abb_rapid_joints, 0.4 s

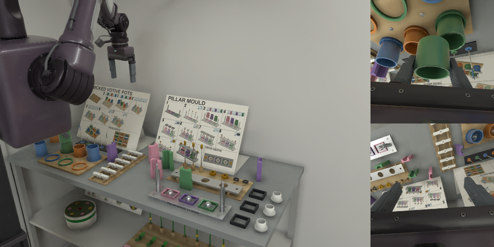R joints 148 -13 -135 84 -29 61 -161, 472 85 421, 0 0 -100, 0 100 0, 110. L joints 74 106 -116 115 -19 -3 70, 368 438 119, 51 -17 -85, 32 95 0, 55. Torso joints 873. Base. Camera -325 -970 729, 69 63 -37, 67 -75 -3
T_ROB_R: MoveAbsJ [148.3,-13.2,-135.5,84.3,-28.5,61.0,-161.0], vmax, fine, tool0;
T_ROB_R: g_MoveTo 110.0;
T_ROB_L: MoveAbsJ [74.1,106.2,-115.9,115.2,-18.9,-2.6,70.5], vmax, fine, tool0;
T_ROB_L: g_MoveTo 55.4;
Set_torso [872.9];
Set_base [0.0,0.0,0.0];

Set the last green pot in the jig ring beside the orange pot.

T_ROB_R: MoveAbsJ [148.2,-13.3,-135.5,84.0,-28.5,61.2,-161.0], vmax, fine, tool0;
T_ROB_L: MoveAbsJ [68.7,106.8,-119.0,122.3,-14.4,-2.7,58.6], vmax, fine, tool0;
T_ROB_L: g_MoveTo 45.7;
Set_torso [872.0];
Set_base [0.1,-0.1,0.0];
